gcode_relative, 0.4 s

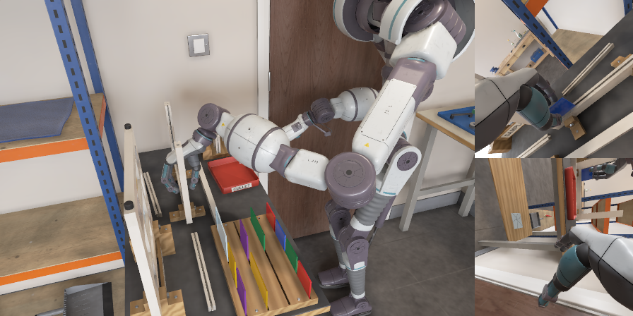R 299 -269 -20, 37 -63 -69, 86 52 -1, 119, tips 21 -14 152, 30 130 154, 6 130 154. L 721 162 98, 2 17 -98, -100 -5 -3, 32, tips 22 -31 153, 30 -84 154, 6 -84 154. Base. Camera 643 1110 774, -9 -85 -53, -99 13 -4

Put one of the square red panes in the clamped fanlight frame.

T2 G91 G1 X-12.1 Y-3.5 Z42.7 A0.0 B0.0 C0.0 S31.8
